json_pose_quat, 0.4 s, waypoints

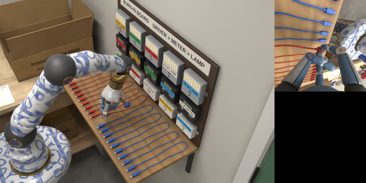R 407 8 61, -34 -1 -94, -89 31 33, 18, tips 0 27 100, 12 3 143, -11 2 143. Base. Camera 25 -831 1053, 40 61 -68, 85 -53 2
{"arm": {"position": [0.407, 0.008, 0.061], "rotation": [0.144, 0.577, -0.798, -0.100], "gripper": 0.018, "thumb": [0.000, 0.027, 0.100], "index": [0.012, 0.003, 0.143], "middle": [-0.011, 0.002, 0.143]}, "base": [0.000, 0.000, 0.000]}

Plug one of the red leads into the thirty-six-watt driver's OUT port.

{"arm": {"position": [0.446, -0.065, 0.092], "rotation": [0.051, 0.225, -0.973, -0.012], "gripper": 0.003, "index": [-0.002, 0.000, 0.136], "middle": [0.005, 0.002, 0.136]}}
